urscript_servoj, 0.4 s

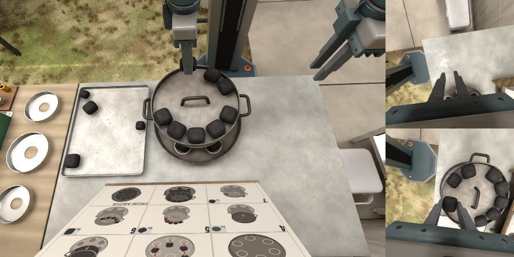R joints 105 49 -92 128 103 -92 -11, 471 -223 1008, 1 -1 -100, 100 -1 1, 43. L joints 97 32 -81 113 -80 100 -8, 527 116 1025, 0 0 -100, 100 -1 0, 27. Torso joints 658. Camera 824 -205 1426, -34 -2 -94, 2 100 -3
servoj([1.8374, 0.8616, -1.6077, 2.2284, 1.7923, -1.6035, -0.1987]) # right
rq_move(169) # right
servoj([1.6917, 0.5603, -1.4070, 1.9765, -1.3907, 1.7372, -0.1390]) # left
rq_move(202) # left
set_torso([0.658])

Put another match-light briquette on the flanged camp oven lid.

servoj([1.7581, 0.8327, -1.6369, 2.2662, 1.7084, -1.5424, -0.1418]) # right
rq_move(174) # right
servoj([1.6911, 0.5619, -1.4066, 1.9786, -1.3914, 1.7359, -0.1386]) # left
